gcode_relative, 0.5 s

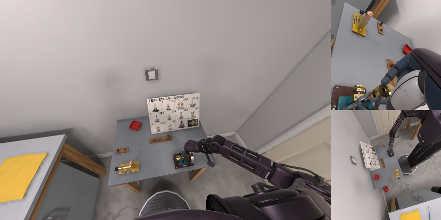R 333 -181 195, 1 4 -100, 50 87 3, 12, tips 12 22 104, 13 57 105, 6 37 57, -9 35 50, -18 33 46. Base. Camera 127 -17 830, 65 -11 -75, -17 -99 0

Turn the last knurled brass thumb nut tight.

G91 G1 X0.1 Y-0.8 Z0.7 A-1.9 B0.3 C-0.1 S12.1
M100 (middle) -0.9 0.1 3.6
M100 (ring) 0.1 0.3 3.5
M100 (little) -0.4 -0.2 2.0
